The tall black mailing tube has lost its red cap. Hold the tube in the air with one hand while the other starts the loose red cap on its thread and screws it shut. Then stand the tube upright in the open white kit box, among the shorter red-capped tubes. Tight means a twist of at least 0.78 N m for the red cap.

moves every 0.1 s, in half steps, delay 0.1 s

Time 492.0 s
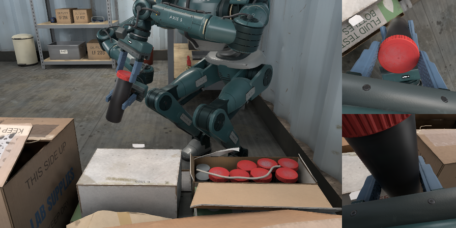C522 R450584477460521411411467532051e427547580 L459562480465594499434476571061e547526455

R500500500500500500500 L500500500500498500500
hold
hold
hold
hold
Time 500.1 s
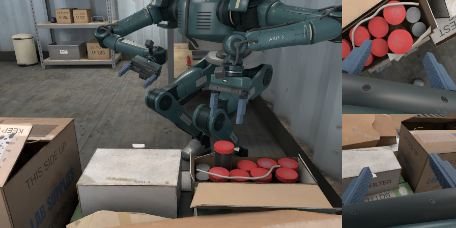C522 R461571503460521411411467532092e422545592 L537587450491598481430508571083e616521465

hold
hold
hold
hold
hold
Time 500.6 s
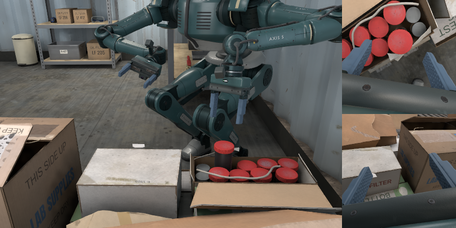C522 R461571503460521411411467532092e422545592 L537588450492598481430508571083e616521465

hold
hold
hold
hold
hold
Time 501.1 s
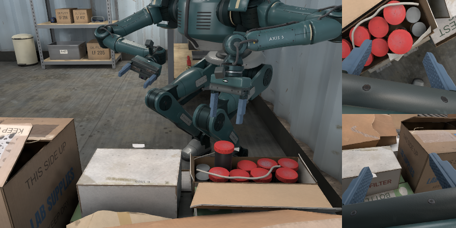C522 R461571503460521411411467532092e422545592 L537588450492598481430508571083e616521465

done
